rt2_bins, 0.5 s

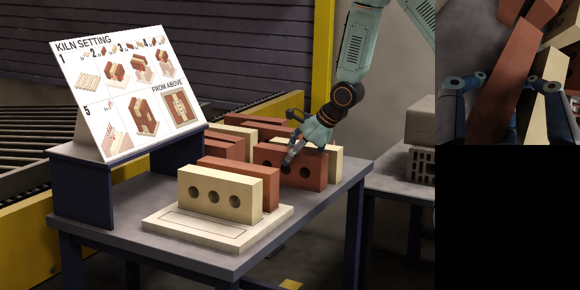R 453 12 74, 59 5 -80, 7 -100 0, 46, tips 0 -40 146, 17 20 143, -17 20 143. Base. Camera -408 1524 633, 57 -77 -29, -80 -60 0

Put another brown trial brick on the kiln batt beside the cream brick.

0 128 128 143 128 128 128 207 128 132 126 133 124 131 124 124 132 128 128 128
